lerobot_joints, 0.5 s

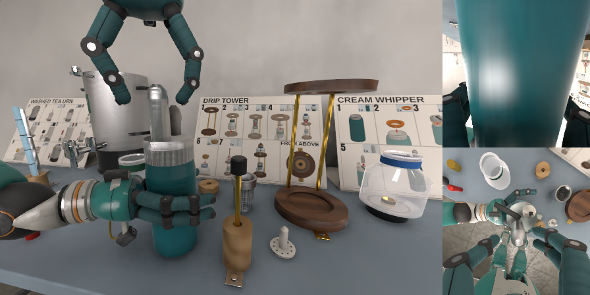R joints 136 26 -89 83 119 -83 150, 419 104 253, 0 -1 -100, 38 -92 1, 54, tips 0 -36 145, 12 35 147, -12 35 146. L joints 89 67 -114 111 71 46 -95, 457 60 100, 34 -94 -1, 94 34 1, 108, tips 0 63 145, 12 -62 147, -12 -62 146. Torso joints 432. Base. Head 3 14. Camera 196 5 237, 97 5 -25, 5 -100 0
{"right_j1.pos": 136.5, "right_j2.pos": 26.2, "right_j3.pos": -88.8, "right_j4.pos": 83.0, "right_j5.pos": 118.8, "right_j6.pos": -83.1, "right_j7.pos": 149.6, "right_grip.pos": 43, "right_thumb_x.pos": 0.0, "right_thumb_y.pos": -36.1, "right_thumb_z.pos": 145.2, "right_index_x.pos": 11.5, "right_index_y.pos": 35.4, "right_index_z.pos": 146.6, "right_middle_x.pos": -11.5, "right_middle_y.pos": 35.4, "right_middle_z.pos": 146.2, "left_j1.pos": 88.7, "left_j2.pos": 67.3, "left_j3.pos": -114.2, "left_j4.pos": 110.7, "left_j5.pos": 71.4, "left_j6.pos": 45.9, "left_j7.pos": -94.5, "left_grip.pos": 86, "left_thumb_x.pos": 0.0, "left_thumb_y.pos": 63.0, "left_thumb_z.pos": 145.4, "left_index_x.pos": 11.5, "left_index_y.pos": -62.0, "left_index_z.pos": 146.5, "left_middle_x.pos": -11.5, "left_middle_y.pos": -62.0, "left_middle_z.pos": 146.5, "t1.pos": 431.8, "forward.pos": 0.0, "left.pos": 0.0, "turn_left.pos": 0.0, "pan.pos": 2.9, "tilt.pos": 14.4}

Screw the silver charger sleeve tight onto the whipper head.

{"right_j1.pos": 138.9, "right_j2.pos": 26.7, "right_j3.pos": -86.5, "right_j4.pos": 80.3, "right_j5.pos": 121.0, "right_j6.pos": -87.3, "right_j7.pos": 148.4, "right_grip.pos": 44, "right_thumb_x.pos": 0.0, "right_thumb_y.pos": -36.1, "right_thumb_z.pos": 145.2, "right_index_x.pos": 11.5, "right_index_y.pos": 35.9, "right_index_z.pos": 146.7, "right_middle_x.pos": -11.5, "right_middle_y.pos": 36.3, "right_middle_z.pos": 146.8, "left_j1.pos": 88.1, "left_j2.pos": 72.3, "left_j3.pos": -116.0, "left_j4.pos": 111.9, "left_j5.pos": 66.0, "left_j6.pos": 48.2, "left_j7.pos": -91.2, "left_grip.pos": 86, "left_thumb_x.pos": 0.0, "left_thumb_y.pos": 63.1, "left_thumb_z.pos": 145.3, "left_index_x.pos": 11.5, "left_index_y.pos": -62.1, "left_index_z.pos": 146.0, "left_middle_x.pos": -11.5, "left_middle_y.pos": -62.7, "left_middle_z.pos": 146.4, "t1.pos": 431.9, "forward.pos": 0.1, "left.pos": 0.0, "turn_left.pos": 0.0, "pan.pos": 2.9, "tilt.pos": 14.4}
